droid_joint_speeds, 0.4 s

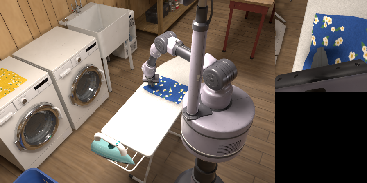R joints -27 80 75 117 -24 -59, 584 190 898, 39 -17 -91, -39 -92 0, 0. Torso joints 385. Camera -761 487 2137, 72 -10 -68, -21 -97 -8

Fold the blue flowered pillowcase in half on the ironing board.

[0.00, -0.16, 0.10, 0.14, -0.03, -0.14, 0.64, 0.000]
